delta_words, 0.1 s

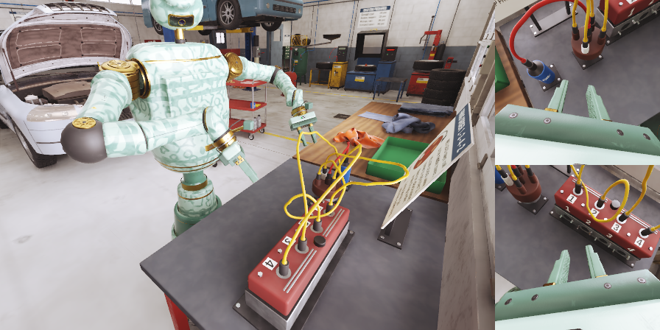R 8 356 610, 58 80 -13, 8 -22 -97, 30. L 261 385 942, 27 79 -55, -96 22 -17, 34. Base. Camera 588, -1 46 89, 100 2 0

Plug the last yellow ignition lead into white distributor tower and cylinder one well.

R left 23 down 1 near 3 tipnear 1 ccw 2 tipleft 4 L right 2 up 1 away 9 tipaway 4 cw 2 B500500500
